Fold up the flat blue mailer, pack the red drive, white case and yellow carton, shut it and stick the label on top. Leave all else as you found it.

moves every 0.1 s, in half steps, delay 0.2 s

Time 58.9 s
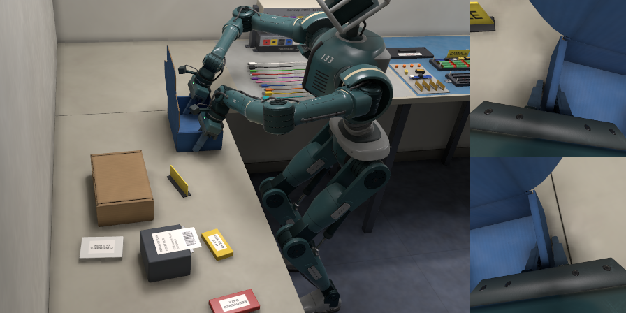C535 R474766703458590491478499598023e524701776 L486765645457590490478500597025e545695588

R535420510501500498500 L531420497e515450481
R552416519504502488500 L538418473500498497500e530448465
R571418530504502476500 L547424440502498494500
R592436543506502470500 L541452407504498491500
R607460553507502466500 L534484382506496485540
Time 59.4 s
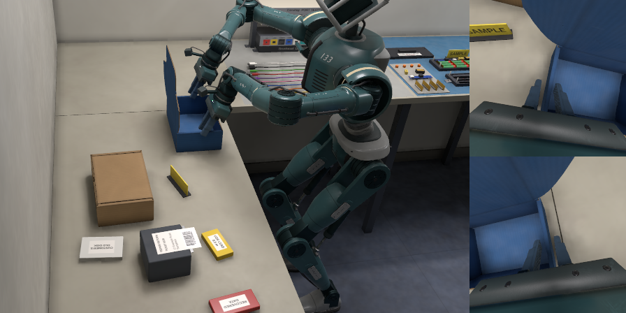C535 R482747706461592491478500598026e527691781 L493746644458590490477500597026e549683582

R612478556508504464500 L531502373505494482540e584508422
R612482559508504467500 L530504370505494482540e587506431
R614482560507502469500 L531504373504496483540
R612482559507502473500e551494546 L529502371504496483540
R593486548504502483500 L529504371505494482532
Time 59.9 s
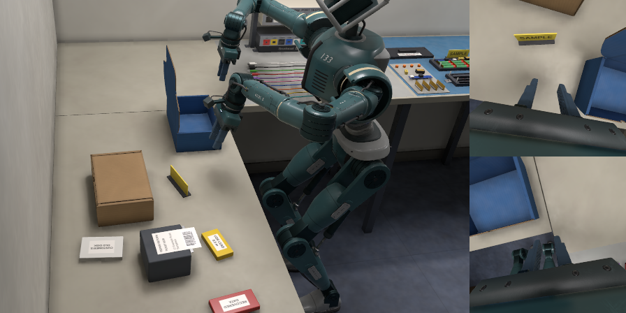C535 R509735719488599497480500598026e537686792 L503740613469595493474498596044e570682562

R566490534 L529502371505494482500
R535496520 L528504373504496483500
R511500505 L528502373504496483500
L529504371503494482500
L529504374503494482500e521498495
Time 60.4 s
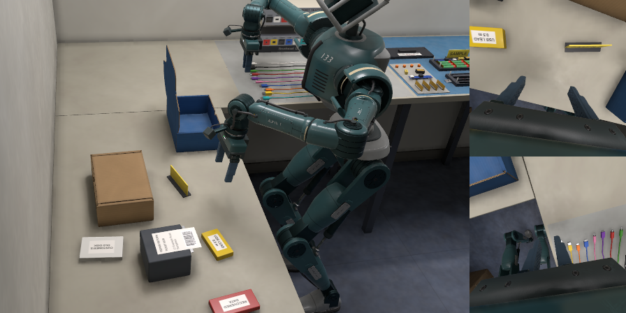C535 R530732730499600500482500598026e548686802 L510740579485599497469498595085e588686552

L528502373503496485500
L528500373502496490500
L529502371500498493500
L528502380
L520502416
